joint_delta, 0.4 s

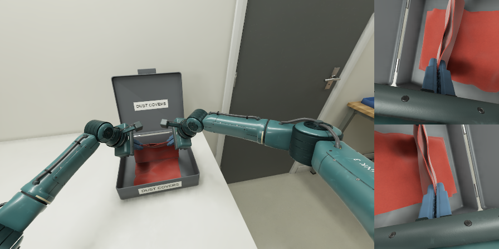R joints 76 25 -90 71 75 -41 -48, 647 -53 936, 48 42 -77, 85 0 53, 3. L joints 52 17 -45 71 50 -64 -64, 648 71 935, 47 -41 -78, -85 0 -52, 3. Torso joints 443. Base. Head -11 34. Camera 116 -17 1389, 81 -16 -57, -20 -98 0

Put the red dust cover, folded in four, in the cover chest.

R487518493543495482533498 L471516498539510475520497 E499501
